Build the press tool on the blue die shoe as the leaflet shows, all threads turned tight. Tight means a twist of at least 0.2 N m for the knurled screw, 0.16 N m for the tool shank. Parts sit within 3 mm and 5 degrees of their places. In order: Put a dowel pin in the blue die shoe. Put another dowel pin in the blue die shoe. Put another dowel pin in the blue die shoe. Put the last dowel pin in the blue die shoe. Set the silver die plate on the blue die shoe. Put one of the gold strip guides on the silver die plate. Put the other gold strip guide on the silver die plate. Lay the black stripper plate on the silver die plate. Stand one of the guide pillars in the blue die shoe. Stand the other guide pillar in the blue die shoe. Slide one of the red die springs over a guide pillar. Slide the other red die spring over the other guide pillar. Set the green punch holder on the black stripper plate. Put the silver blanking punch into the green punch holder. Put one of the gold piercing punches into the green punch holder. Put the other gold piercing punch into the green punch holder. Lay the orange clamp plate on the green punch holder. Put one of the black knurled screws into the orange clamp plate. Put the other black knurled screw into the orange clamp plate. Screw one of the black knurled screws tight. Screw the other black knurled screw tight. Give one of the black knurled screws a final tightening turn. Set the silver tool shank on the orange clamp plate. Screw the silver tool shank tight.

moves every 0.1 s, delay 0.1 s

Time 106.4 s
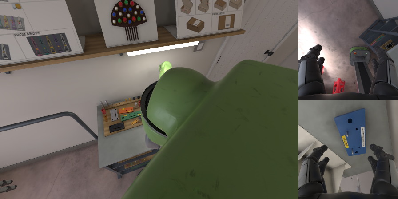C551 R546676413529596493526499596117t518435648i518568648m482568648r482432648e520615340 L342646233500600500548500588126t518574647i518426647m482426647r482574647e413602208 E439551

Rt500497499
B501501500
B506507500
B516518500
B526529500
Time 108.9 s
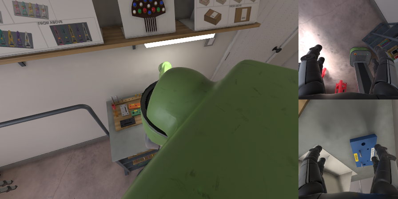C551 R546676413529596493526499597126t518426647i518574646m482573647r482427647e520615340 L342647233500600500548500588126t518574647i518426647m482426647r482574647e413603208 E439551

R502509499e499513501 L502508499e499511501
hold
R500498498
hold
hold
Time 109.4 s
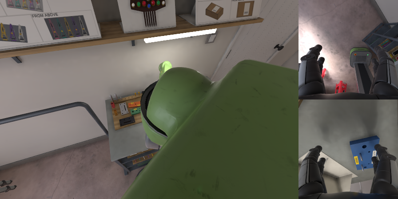C551 R546675413528596493526499596126t518426647i518574646m482573647r482427647e520615340 L342646233500600500548500588126t518574647i518426647m482426647r482574647e413602208 E439551

R494492498500498500500t500502500i500498500m500499500r500501500
R485485498500496500500t500507500i500493500m500494500r500506500
R470484496500492500500t500512500i500488500m500489500r500511500
R456487494500489500500t500511500i500488500m500489499r500511499
R449491493499487500500t500509500i500488500m500490499r500510499
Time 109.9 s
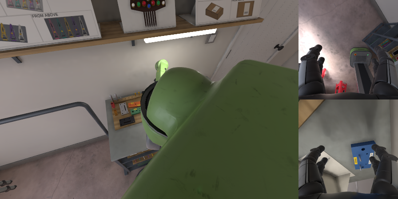C551 R536670412529596496518498598114t518435647i518565647m482565647r482435647e516617338 L342646233500600500548500588126t518574647i518426647m482426647r482574647e413602208 E439551

R446495494499486500500t500506500i500488500m500490500r500510500 L500500498
R446498494500485500500t500505500i500488500m500488500r500512500
R446499494500485500500t500505500i500488500m500488500r500512500
R446500494499486500500t500507500i500488500m500489500r500511500
R446500494499486500500t500508500i500488500m500488500r500512500
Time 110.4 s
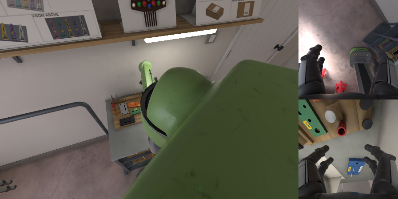C551 R508669410530595504491499600086t518445647i518547647m482549647r482451647e504621333 L342646233500600500548500588126t518574647i518426647m482426647r482574647e413602208 E439551

R446500494500485500500t500508500i500488500m500488500r500512500
R446500494500485501500t500508500i500488500m500488500r500512500
R446500494500486501500t500509500i500488500m500488500r500512500
R447500494500486500500t500509500i500488500m500488500r500512500
R446500494500486500500t500511500i500488500m500488500r500512500
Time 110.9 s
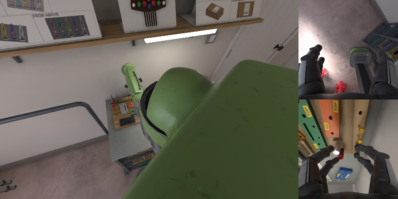C551 R478669408528595511465500594056t518458647i518530647m482532647r482468647e492620330 L342646233500600500548500588126t518574647i518426647m482426647r482574647e413602208 E439551

R446500494500485501500t500512500i500488500m500487500r500512500
R447502494500485501500t500512500i500495500m500493500r500507500
R448503494500486501500t500513500i500495500m500494500r500505500
R454504495500487501500t500513500m500496500r500504500
R463505495500489501500t500503499i500494499m500494499r500506499
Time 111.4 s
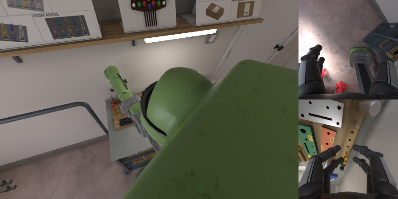C551 R450671405525595517441501581026t518476647i518518647m482519647r482481647e479615330 L342646233500600500548500588126t518574647i518426647m482426647r482574647e414602208 E439551

R476505496500493501500t500505498i500489497m500489497r500512497
R489504498t500502500i500499500m500499500r500501500
R497502499501499501500t500506499i500497499m500496499r500503499
R500501499t500499501i500506501m500505501r500495501
Rt500501501i500504501
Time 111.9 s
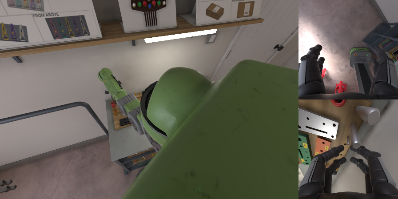C551 R440674405523595519435500576013t518484646i518512646m482512646r482487646e473612330 L343646233500600500548500588126t518574647i518426647m482426647r482574647e414602208 E439551

Rt500500501
Rt500501500
hold
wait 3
R501504499
R501510500
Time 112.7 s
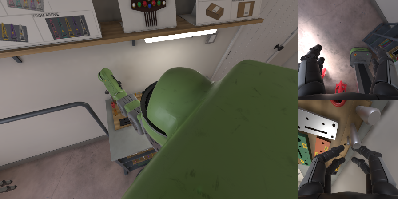C551 R440674405522596520435500576017t518484646i518516647m482516646r482484646e473612330 L342646233500600500548500588126t518574647i518426647m482426647r482574647e414602208 E439551

R502513499
R502511499
R501507498
hold
hold
